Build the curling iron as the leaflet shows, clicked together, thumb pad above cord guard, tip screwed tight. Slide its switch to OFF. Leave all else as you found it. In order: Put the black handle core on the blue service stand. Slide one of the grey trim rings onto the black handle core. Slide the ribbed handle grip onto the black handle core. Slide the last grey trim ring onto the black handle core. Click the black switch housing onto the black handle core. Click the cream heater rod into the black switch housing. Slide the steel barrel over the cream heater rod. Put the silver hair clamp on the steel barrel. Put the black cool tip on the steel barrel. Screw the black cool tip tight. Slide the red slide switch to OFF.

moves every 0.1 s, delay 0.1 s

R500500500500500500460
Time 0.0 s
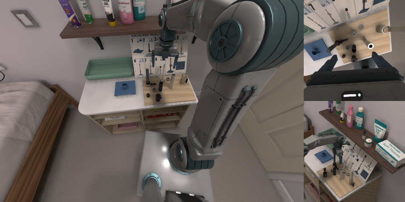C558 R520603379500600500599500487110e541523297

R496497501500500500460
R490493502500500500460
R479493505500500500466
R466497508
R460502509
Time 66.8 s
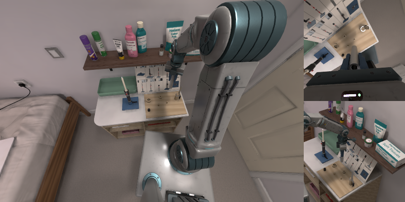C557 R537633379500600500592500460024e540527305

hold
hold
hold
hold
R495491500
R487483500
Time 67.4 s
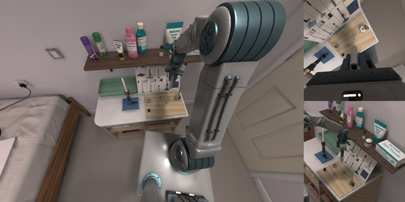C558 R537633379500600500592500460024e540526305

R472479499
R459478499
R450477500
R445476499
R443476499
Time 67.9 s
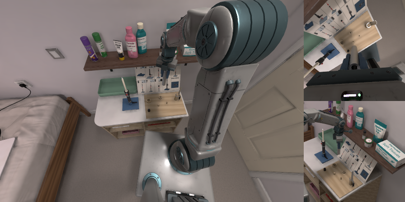C558 R521622379500600500592500460024e536525302

R443477499
R443477500
R443477500
R443477499
R444477499
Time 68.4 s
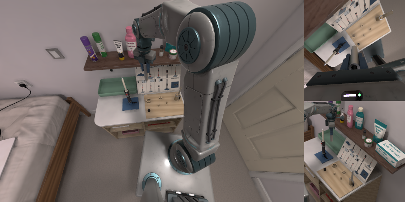C558 R490610379500600500592500460024e527527303

R446478500501501501500
R449480500
R456482499
R464485499
R473489500
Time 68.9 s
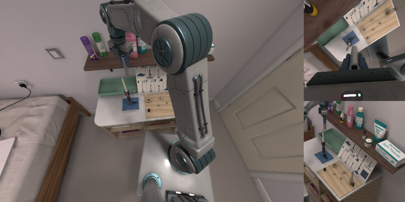C558 R462598378500600500591500460024e516532309

R480492500
R489495500
hold
hold
hold
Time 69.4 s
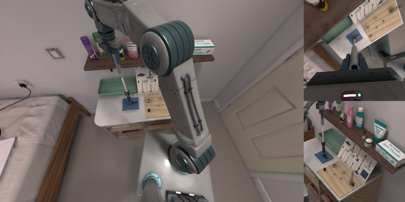C558 R453595378500600500592500460024e511536312

R500507500
R500514500
R500518500499500499500
R500517500
R500514499
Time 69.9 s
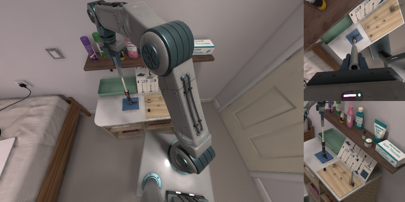C558 R453600378500600500592500460024e510536312

R500510499
R500508500
R500508500
R500508500
R501507500
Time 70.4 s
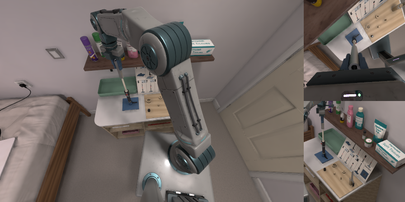C558 R453606378500600500592499460024e510537313

R501507500
R500508500
R500512500
R500517500
R500523500
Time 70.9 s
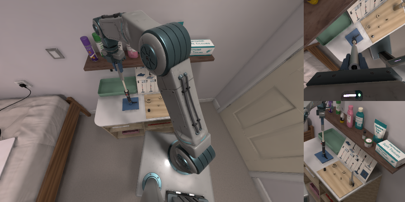C557 R453611378500600500592499460024e510537313

R500527500
R500529499
R500529499
R501529500
R501529500
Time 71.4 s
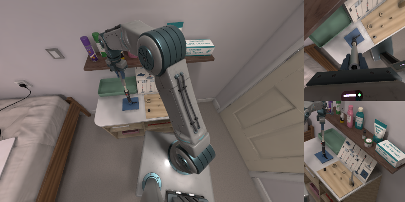C558 R453625378501600500592499460024e508540316

R500526500
R500522500
R500517500
R500513500
R500509500
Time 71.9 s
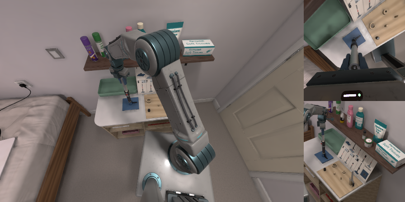C558 R453638378501600500592499460024e506543319

R501505500
R501502499
hold
R500502500
hold
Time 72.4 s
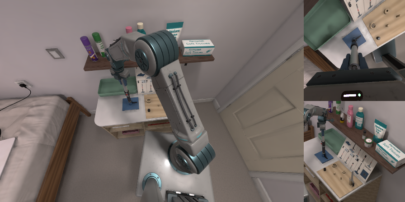C557 R453640378500600500592500460024e505544319

R500500500500500500500
hold
hold
hold
R500500500500500500516
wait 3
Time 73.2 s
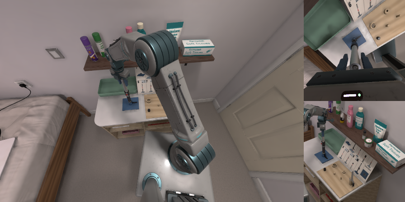C558 R453640378500600500592500460040e505544319

R501499500
R501485500
R501468500
R500456500
R500454500
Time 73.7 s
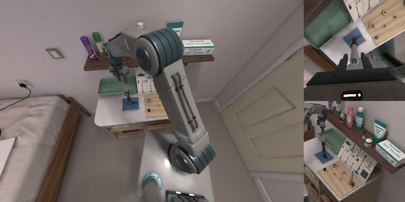C557 R453632378500600500592500460040e507542317

R503462499
R509472498499499500511
R520486495498494500500
R531499492496488501500
R543513489493479502500
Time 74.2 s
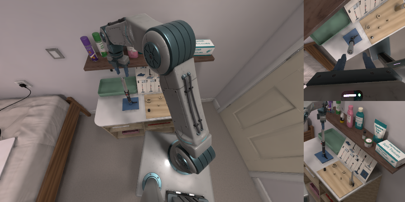C558 R459617377500600498594499465051e512536313

R551523487491472502500
R552527487490468501500
R550526488489467499500
R548526491489467498500
R547525494489467497500
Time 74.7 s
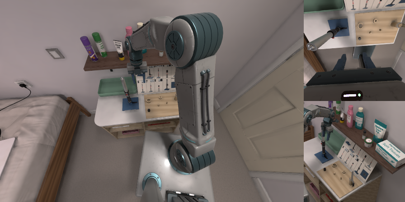C557 R485629370504598481598500519051e524533314

R547524496490467496500
R546524498491467494500
R545523502492467493500
R545523504492467492500
R546523508493467491500
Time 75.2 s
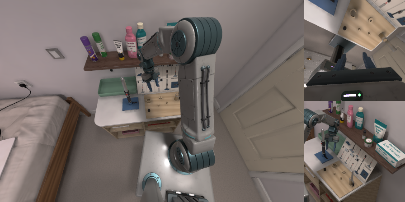C558 R510642369527593474570500572051e529537321

R546524510495467491500
R546523515496467490500
R546524518497466490500
R547525523499466489500
R549527525500467489500
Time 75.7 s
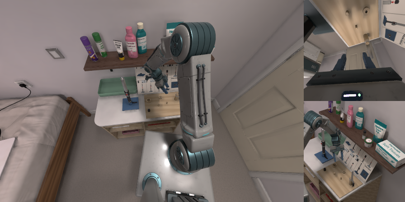C558 R535655376554583491515501599051e530541328

R548530526501470490500
R546534526502474492500
R537535521502481495500
R527535514502489497500
R516531509
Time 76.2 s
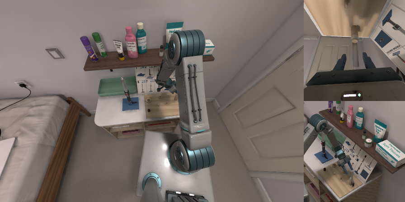C558 R558672388564575519470501595051e530550336

R507525505
R503515502
hold
hold
hold
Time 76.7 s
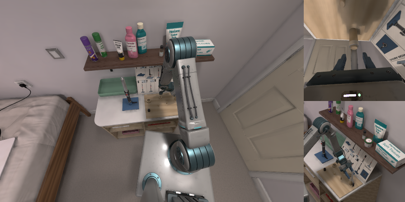C558 R561681390564574521468500595051e529558343

R500512501500500501500
R501524501
R501525501
R500518500
R500509500
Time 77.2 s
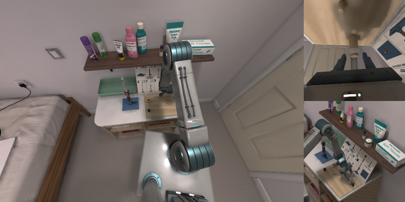C558 R561690391563574521468500595051e528563346

hold
hold
R500500499500500500460
R500500500500500500460
R500500500500500500463
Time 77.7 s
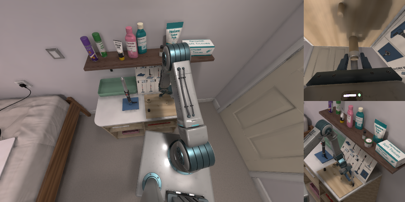C558 R561691391563574521468500595032e527565347

hold
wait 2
R500485500
R500469500
R500451500e515463477
R500441500
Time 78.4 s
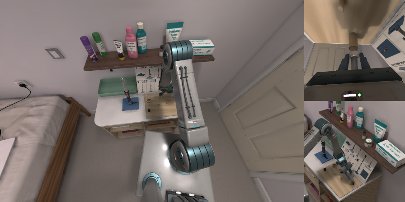C558 R561685391563574521468500595032e528560344

R500436500
R496437499
R488444499
R477452498
R463461496
